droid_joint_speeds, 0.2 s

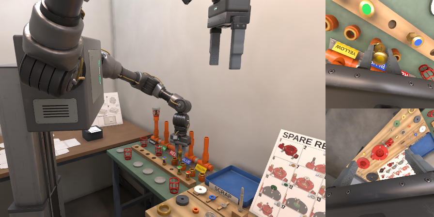R joints -26 147 44 101 -81 48 139, 461 -345 641, 0 0 -100, 0 100 0, 110. L joints 62 38 -91 76 -66 -17 -9, 513 335 84, 0 0 -100, -73 68 0, 28. Torso joints 902. Base. Camera 268 -837 668, 12 96 -25, 99 -12 1

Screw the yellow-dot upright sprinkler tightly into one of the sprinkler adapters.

[0.00, 0.00, 0.00, 0.00, 0.00, 0.00, 0.00, 0.00, -0.04, -0.04, 0.15, -0.17, -0.07, -0.01, 0.57, 1.00, 0.000, 0.000, 0.000, 0.00]
